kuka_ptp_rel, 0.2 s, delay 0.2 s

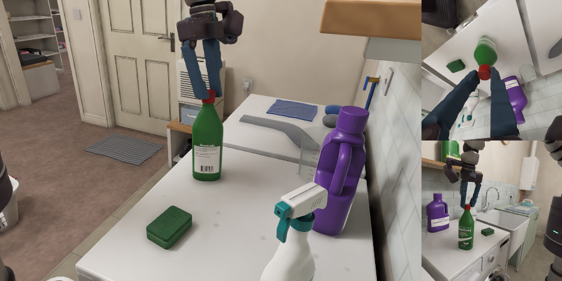R joints 26 18 -21 12 9 22 74, 680 -64 261, 10 -23 -97, 92 40 0, 34. Torso joints 385. Camera 399 -722 500, 34 81 -47, 93 -37 3

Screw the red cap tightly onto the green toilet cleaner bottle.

PTP_REL {A1 -0.42, A2 0.83, A3 0.72, A4 -1.10, A5 -2.41, A6 1.52, A7 8.55}
GRIP(0.0)
